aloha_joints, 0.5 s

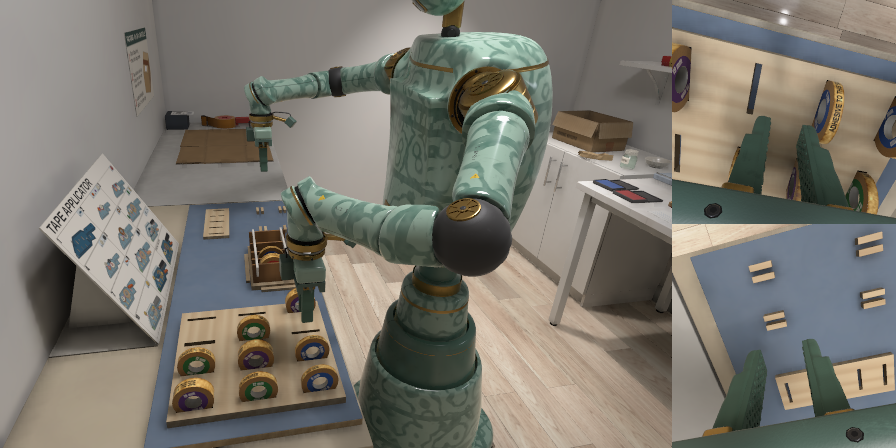R joints 65 66 -67 106 112 -109 71, 430 -364 176, -1 -1 -100, -4 100 -1, 30. L joints 59 60 -77 120 96 -99 92, 372 270 105, 0 0 -100, -5 100 0, 23. Torso joints 381. Base. Camera 448 948 602, -17 -89 -43, -99 17 4
[1.033, 1.053, -1.341, 2.086, 1.680, -1.731, 1.609, 0.21, 1.131, 1.157, -1.162, 1.856, 1.963, -1.899, 1.231, 0.27, 0.381, 0.000, 0.000, 0.000]

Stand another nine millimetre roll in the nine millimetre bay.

[0.989, 1.164, -1.319, 2.079, 1.657, -1.653, 1.473, 0.21, 1.131, 1.156, -1.163, 1.857, 1.963, -1.900, 1.232, 0.27, 0.381, 0.000, 0.000, 0.000]
